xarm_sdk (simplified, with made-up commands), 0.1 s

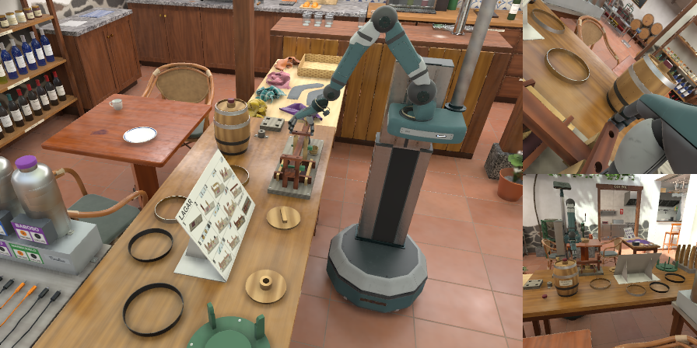R 104 -485 177, 1 -2 -100, 5 -100 2, 83, tips 14 -2 125, 20 97 127, 5 96 126. Base. Camera 1692 -230 1049, -79 -22 -57, -28 96 0
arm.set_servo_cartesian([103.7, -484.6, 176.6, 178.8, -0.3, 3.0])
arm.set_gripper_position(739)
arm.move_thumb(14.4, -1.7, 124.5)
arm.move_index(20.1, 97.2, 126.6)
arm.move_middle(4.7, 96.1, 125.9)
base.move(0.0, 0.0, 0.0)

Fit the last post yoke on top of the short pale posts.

arm.set_servo_cartesian([103.7, -484.5, 171.4, 178.8, -0.2, 3.0])
arm.set_gripper_position(609)
arm.move_thumb(14.0, 16.2, 125.6)
arm.move_index(19.6, 92.4, 127.9)
arm.move_middle(5.0, 85.8, 126.0)
